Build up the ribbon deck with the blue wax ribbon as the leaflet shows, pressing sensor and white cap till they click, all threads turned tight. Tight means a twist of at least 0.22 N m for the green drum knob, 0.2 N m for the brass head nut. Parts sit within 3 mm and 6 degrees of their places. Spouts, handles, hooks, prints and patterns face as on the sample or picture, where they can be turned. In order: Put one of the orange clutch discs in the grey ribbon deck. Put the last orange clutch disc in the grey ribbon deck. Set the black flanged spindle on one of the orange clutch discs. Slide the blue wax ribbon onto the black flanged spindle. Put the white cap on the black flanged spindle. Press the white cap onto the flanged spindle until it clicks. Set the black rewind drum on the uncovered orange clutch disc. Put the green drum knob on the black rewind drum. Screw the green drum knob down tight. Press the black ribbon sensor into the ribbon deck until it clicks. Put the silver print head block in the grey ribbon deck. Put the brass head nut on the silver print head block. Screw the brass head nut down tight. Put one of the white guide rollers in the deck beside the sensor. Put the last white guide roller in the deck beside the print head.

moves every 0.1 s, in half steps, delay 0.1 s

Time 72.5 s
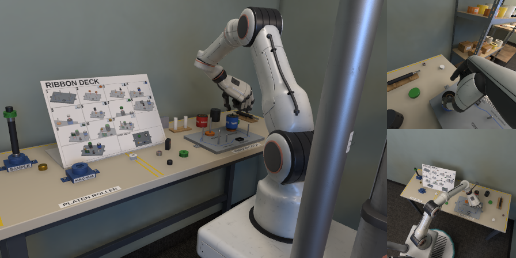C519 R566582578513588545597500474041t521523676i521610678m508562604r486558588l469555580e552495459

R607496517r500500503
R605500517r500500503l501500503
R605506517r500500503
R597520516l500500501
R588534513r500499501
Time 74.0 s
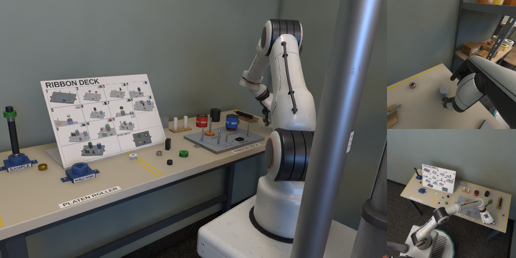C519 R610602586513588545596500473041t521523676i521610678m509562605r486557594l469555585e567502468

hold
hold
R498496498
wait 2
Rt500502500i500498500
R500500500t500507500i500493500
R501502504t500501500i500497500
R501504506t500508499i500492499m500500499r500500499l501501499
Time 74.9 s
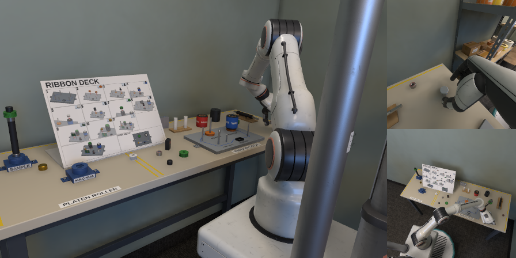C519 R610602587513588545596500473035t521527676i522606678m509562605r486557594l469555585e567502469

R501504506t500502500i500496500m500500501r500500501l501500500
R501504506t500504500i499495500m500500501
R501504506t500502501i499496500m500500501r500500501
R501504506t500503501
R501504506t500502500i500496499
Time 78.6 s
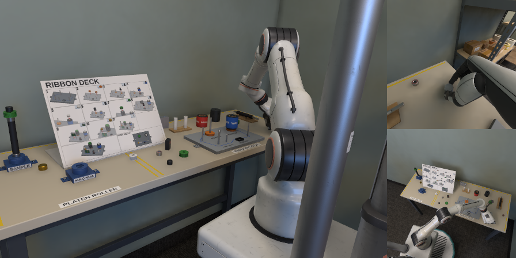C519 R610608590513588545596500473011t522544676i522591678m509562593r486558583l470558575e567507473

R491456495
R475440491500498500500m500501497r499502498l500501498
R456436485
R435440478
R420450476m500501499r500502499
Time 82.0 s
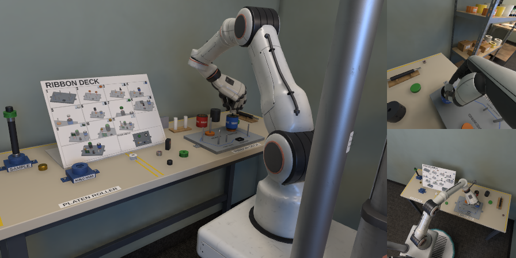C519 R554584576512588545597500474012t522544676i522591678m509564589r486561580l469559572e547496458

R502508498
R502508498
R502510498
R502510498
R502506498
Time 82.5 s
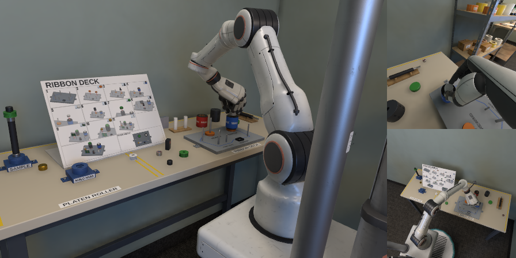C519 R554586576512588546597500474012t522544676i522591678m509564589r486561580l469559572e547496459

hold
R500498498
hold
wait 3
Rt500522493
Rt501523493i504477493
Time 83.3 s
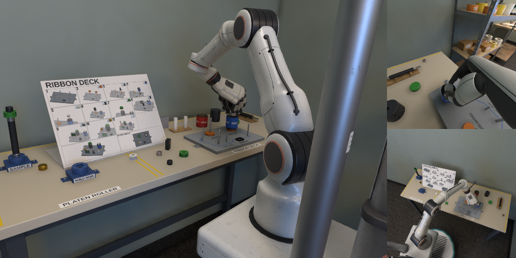C519 R554586576512588545597500474012t522544676i522591678m509564589r486561580l469559572e547497459

R502502498t502535487i506466487m500500501
R502506498t503539485i506462484
R502510500i506461484
R502514500t504539485
R504518501t508538485
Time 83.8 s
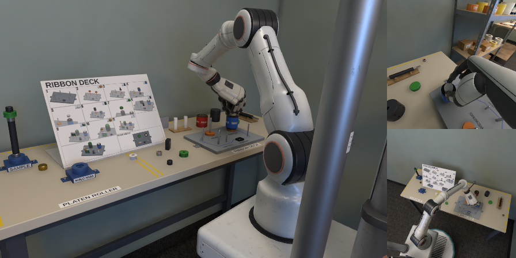C519 R554586576512588546597500474011t519545676i522590678m509564589r486561580l469559572e547497459

R504524499
R502528500
R502532500
R502534502
R500500500500500500500
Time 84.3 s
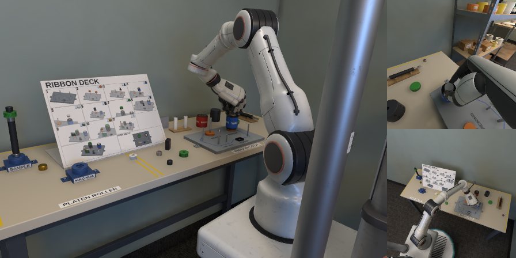C519 R554587576512587547597500474011t523544676i522590677m510564589r486561580l469559572e546497460

R502500500498500500500
R502502500
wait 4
R502506498
R502510498
R502514500
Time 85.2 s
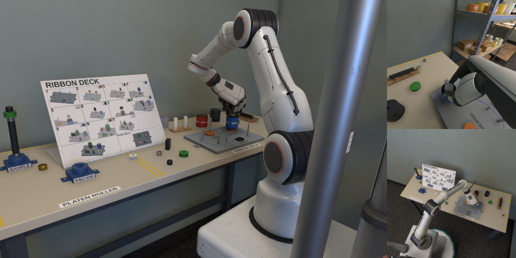C519 R554587576512588546597500474011t523544676i522590678m510564589r486561580l469559572e546497459

R502518500
R502524500
R502528502
R502532502
R502536502496500501500
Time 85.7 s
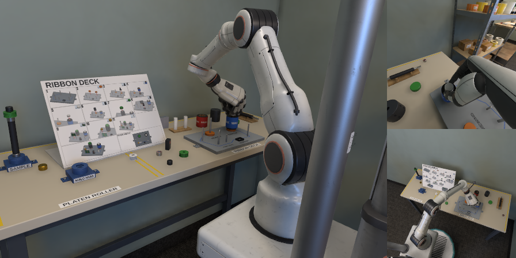C519 R554587576513587547597500474011t523545676i522590678m510564589r486561580l469559572e546497460

R502542504
R504546503
R504550503
R503554506
R501502504500500500500
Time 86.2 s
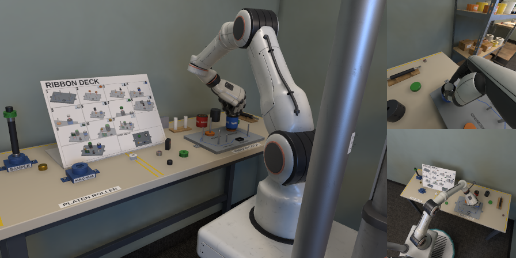C519 R554587576513587548597500474011t524544676i522590677m510564589r486561580l469559572e546497460

hold
hold
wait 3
R500500502
R500496502
hold
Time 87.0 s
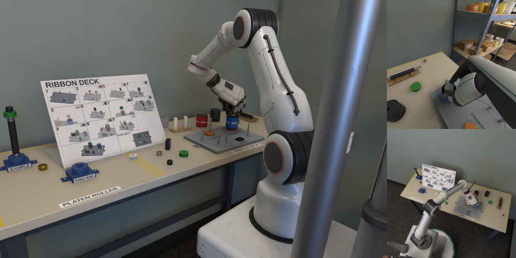C519 R554587576513587547597500474011t522545676i521590678m510564589r486561580l469559572e546497459

hold
R500494500
R500492498
hold
hold
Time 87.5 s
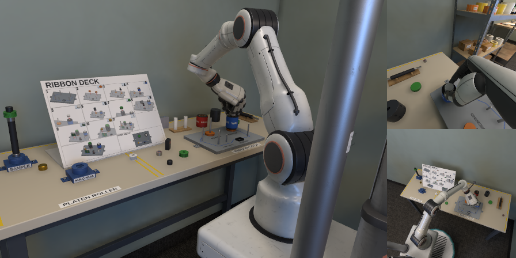C519 R554587576513587547597500474011t522545676i521590678m510564589r486561580l469559572e546496459

Rt506539484
R502496498500500500500
hold
R500496500
R500492500
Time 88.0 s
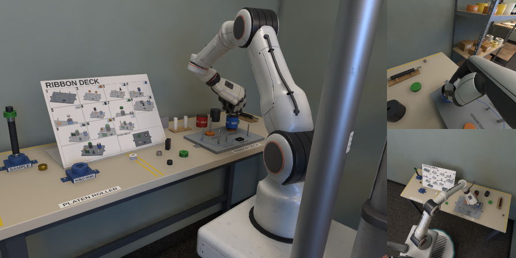C519 R554586576513587547597500474011t523545676i521590678m510564589r486561580l469559572e546496459

R500488498
R500486498
R500488498
R502492498
hold
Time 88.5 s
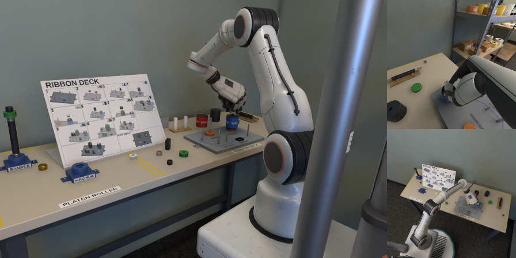C519 R554584576513587547597500474011t524545676i521590678m510564589r486561580l469559572e547496458

R502502498
R500506498
R500510498
R502508498
R502508498
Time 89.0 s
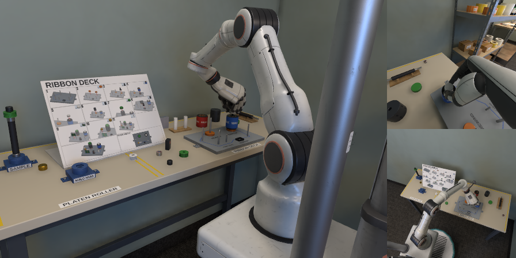C519 R554585576513587547597500474011t524545676i521591678m510564589r486561580l469559572e546496459

R500498498
hold
hold
hold
hold
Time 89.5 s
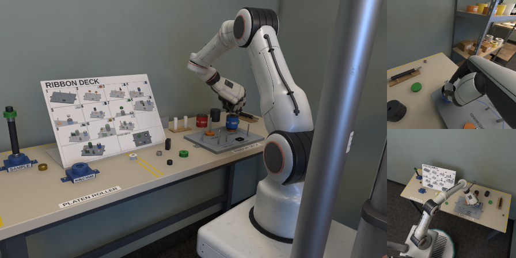C519 R554585576513587547597500474011t524545676i521591678m510564589r486561580l469559572e546496459

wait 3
R502500498
R502504498
R502506498
R502510498
R502512498
R500498498t502538485
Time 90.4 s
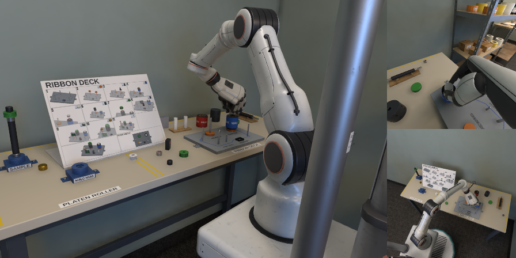C519 R554586576513587548597500474011t525545676i521591678m510564589r486561580l469559572e546496459

hold
hold
hold
hold
hold
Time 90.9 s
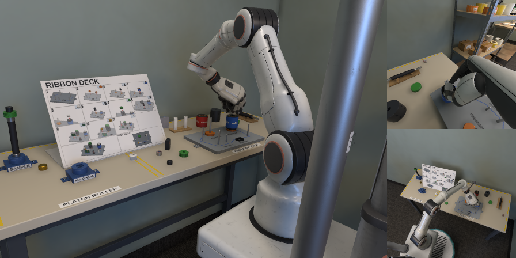C519 R554586576513587547597500474011t524545676i521591678m510564589r486561580l469559572e546496459

Rt502535487i507464486m500500499l500501500
R504498498t501530490i506469489
Rt501526491i501472490
R504500498t507523493i492475490
R501504496t508522494i498477492
R502504498t506521494i502479493
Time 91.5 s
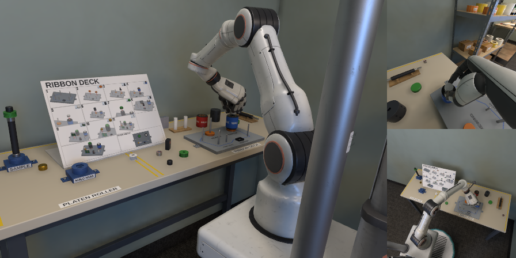C519 R554586576513587547597500474012t523544677i522590678m510564588r486561580l469560572e547496458

R502504498t503520494i503481494
R502504498t501520494i502482494
R502504500t500519495i502482495
R502502500i502483495
Rt501518495
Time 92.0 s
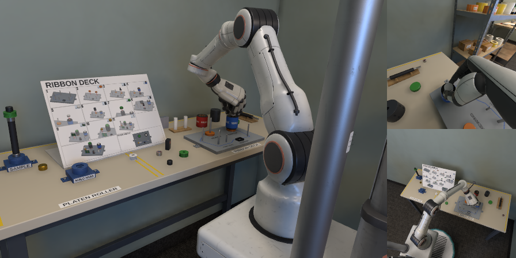C519 R554587576513587547597500474012t525543677i521590678m510564588r486561580l469560572e546496459

hold
hold
Rt501513497i502488497
Rt500504499i500497499
Rt500499500i500501500
Rt500499500i500501500
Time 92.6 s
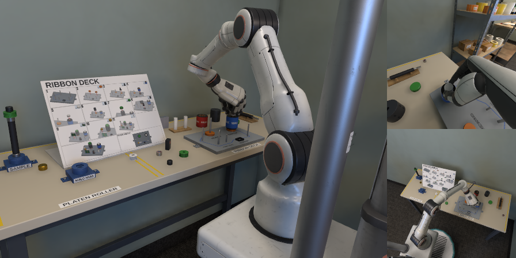C519 R554587576513587547597500474014t524542677i521591678m510564588r486561580l469560572e546496459

Rt500498500i500502500
Rt500498500i500503500
Rt500493499i500507500m500500503r500499502l500499502
Rt499494499i500509500m500499506r500497505l501497504
Rt498496500i500509501m499500510r500497509l501497508
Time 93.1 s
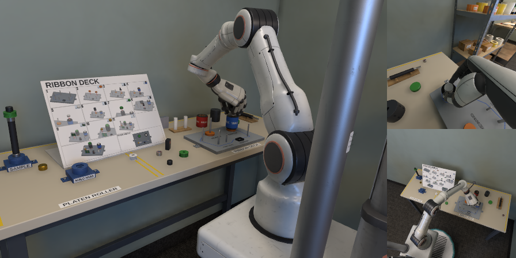C519 R554588576513587547597500474023t524536676i522598678m510563591r486560582l468558574e546496459

Rt498499500i500502500m499500508r500499506l501499504
Rt498500500i500498500m499500508r500499504l500500502
Rm500498506r500500503l500500502
Rm500499505
R500498498m500500503r500500503
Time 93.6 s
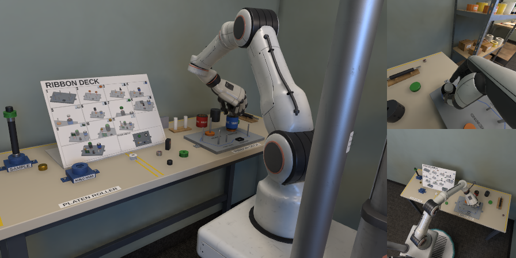C519 R554588576513587547597500474024t522535676i522600678m509561603r486558590l469557581e547496459

R500494498m500501502r500500503l501500502
R500482498m500500502l501500502
R500468498r500499502l501500502
R498464500494500501500l500499502
R492468503488502500500
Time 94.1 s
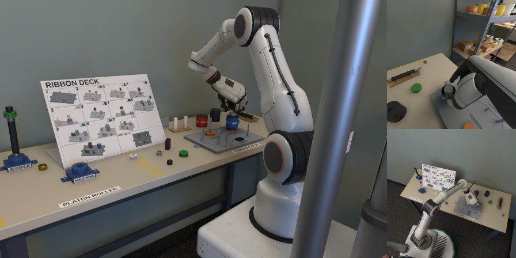C519 R554582576513588546597500474024t522535676i522599678m509561605r486557593l469556583e547496458

R487482510479504497500l501499501
R481494512471504496500l501500501
R480502515468502498500
R480504515469502498500
R483502512473504497500
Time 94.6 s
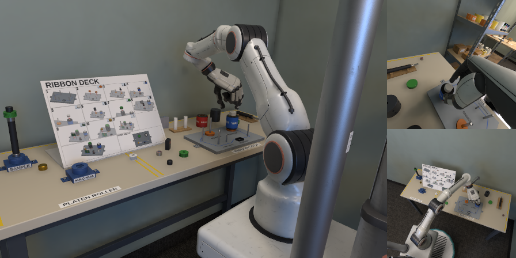C519 R549580578516596522596490473024t522535676i522599678m509561605r486557594l470556585e542511472

R485506508477502497500
R490510503486502500500
R494510501
R500504500500500500500
hold
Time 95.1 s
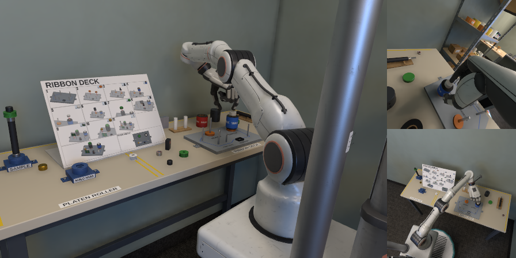C519 R547583579517598510595486473024t522535676i522599678m509561605r486557594l470556585e539525479

hold
R500498498
R500500500
R500504500
R500508500
R500510498
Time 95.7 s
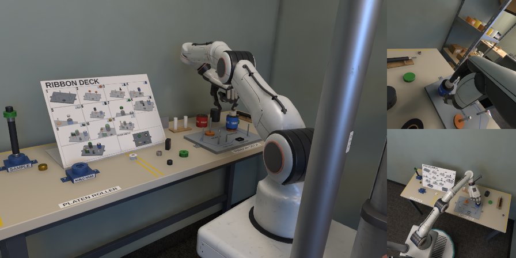C519 R547584580517598510595487473024t522535676i522599678m509561605r486557594l470556585e539525480

R500510498i500499500
R500514498
R500518500i500498500
R500522500i499498500
R500526500498500502500
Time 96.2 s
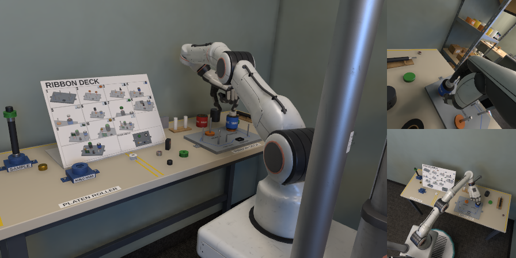C519 R547584580518598511595485473024t522535676i521599678m509561605r486557594l470556585e539526480

R500530500i500498501
R500534500i500498501
R500538500
R500542502
R500546502
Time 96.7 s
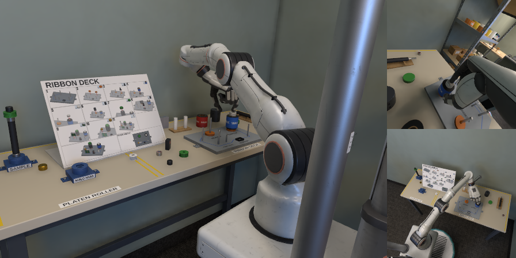C519 R547584579520597511595483473023t521535676i521597678m509561605r486557594l470556585e538527480

R500500502500500500500
R500500502
hold
Ri500501500
Ri500501500
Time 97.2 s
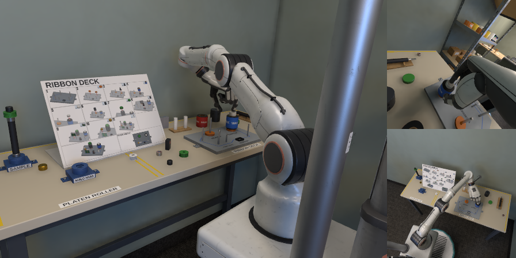C519 R548584580521597510594482473023t521535676i521597678m509561605r486557594l470556585e538527480

hold
Rt500499500i500502500
R504492499t500498500i500503500
R508482497504498501500
R515478492511498505500
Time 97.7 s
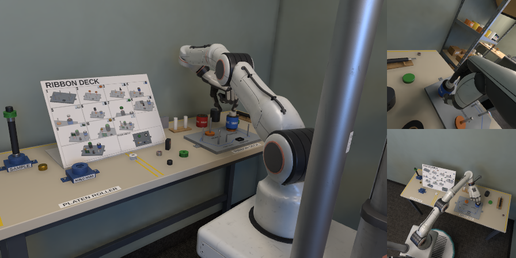C519 R548583580521597511595483473026t521533676i521600678m509562606r486557594l470556585e539524479

R521486487517498506500
R526494485523496507500
R528498482525496509500
R528502480525496509500
R516514486515498506500
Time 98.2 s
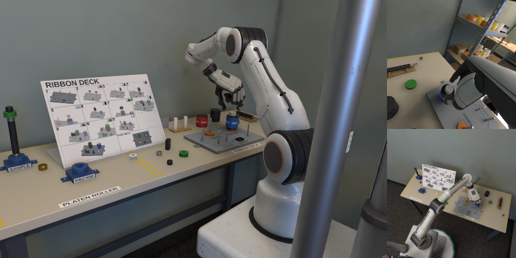C519 R554582578514595529596494473027t521533676i521601678m509562606r486557594l470556585e546502465

R507526493
R502528498500500500500i500499500
R502520498
R500506498
hold
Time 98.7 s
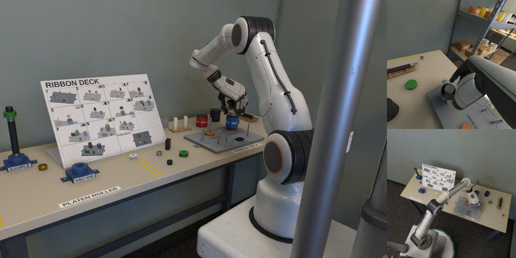C519 R555587577512593534597497474026t521533676i522600678m509562606r486557594l470556585e546501464

hold
R502498498t500503500i500496500
Rt500504500i500494500
Rt500504500
Rt500504500i500494500
Rt500503500i500494500
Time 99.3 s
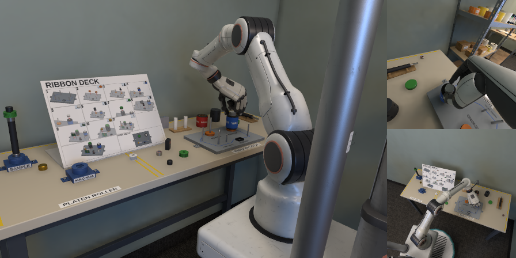C519 R555588577512593534597497474019t522537676i522594678m509561606r486557594l470556585e546501465

Rt500503500i500494500
Rt500499500i500494500
Ri500496500
Rt500507499i501492498m500500498r500500499l500500499
Rt501514497i502487495m500500495r500500496l500500496
Rt501519496i502482494l501500496
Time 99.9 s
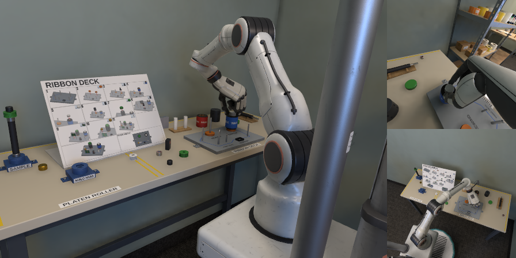C519 R555587577512593534596497474016t521537677i522589679m509562604r486557592l470556583e546501465

Rt501519495m500500495r500500496l501501496
Rm500500495r500500496l501501496
Ri503482494r500500496
Rm500500496r500501496l500501497
Rm500500496r500501496l500501497
